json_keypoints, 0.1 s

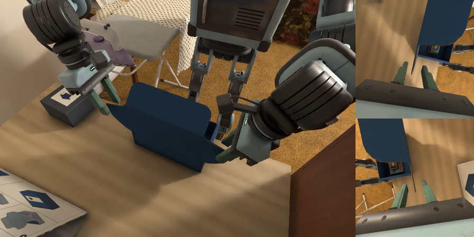R 567 -220 190, 3 34 -94, 100 -7 0, 36. L 592 86 188, -2 -33 -94, -100 8 0, 36. Base. Camera 838 43 565, -60 -17 -78, -33 94 4
{"right": {"points": [563.7, -260.6, 302.6, 538.7, -217.6, 189.8, 595.0, -221.8, 189.9]}, "left": {"points": [594.5, 126.2, 301.1, 564.2, 88.4, 187.9, 619.7, 84.0, 188.2]}, "base": [0.0, 0.0, 0.000]}

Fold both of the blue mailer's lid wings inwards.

{"right": {"points": [555.6, -259.7, 301.3, 530.9, -216.6, 188.4, 587.2, -220.8, 188.6]}, "left": {"points": [587.2, 126.4, 300.7, 557.2, 88.8, 187.4, 612.7, 84.5, 187.7]}, "base": [-0.2, -0.1, 0.000]}
